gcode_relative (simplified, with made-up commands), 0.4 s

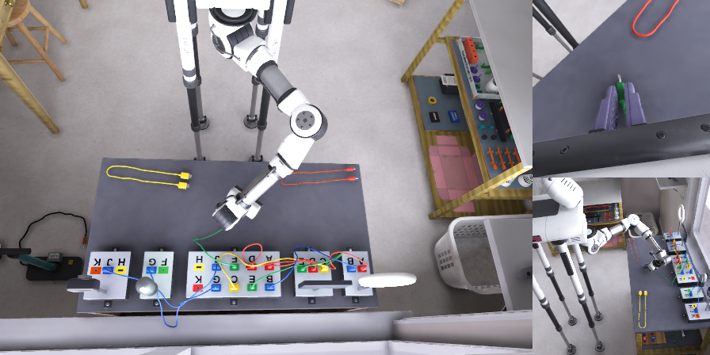R 615 69 798, -57 48 -67, 65 76 0, 11. Base. Camera 1049 -52 1980, -38 13 -92, 8 99 10

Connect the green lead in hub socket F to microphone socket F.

G91 G1 X-6.7 Y-19.2 Z17.8 A-1.2 B-3.1 C1.3 S0.0
